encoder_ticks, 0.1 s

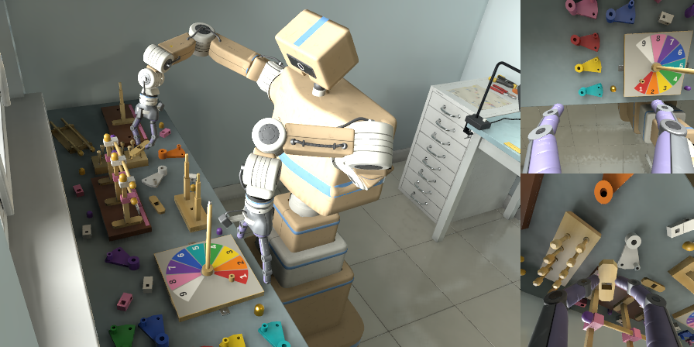R joints 118 51 -116 90 -68 14 6, 480 -364 123, 21 15 -97, -58 82 1, 22, tips 0 -20 146, 0 19 147. L joints 150 36 -138 92 -81 42 -140, 400 378 259, 0 0 -100, 0 -100 0, 126, tips 0 75 146, 0 -74 147. Torso joints 378. Base. Camera 779 1065 1051, -39 -71 -58, -90 42 9
3394,2625,725,3077,1279,2212,2116,22,0,-20,146,0,19,147,3751,2457,473,3092,1127,2525,456,126,0,75,146,0,-74,147,378,0,0,2048

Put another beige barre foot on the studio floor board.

3422,2674,716,3029,1237,2213,2102,7,0,-16,145,0,12,145,3752,2457,473,3092,1127,2525,456,126,0,75,146,0,-74,147,378,0,0,2048
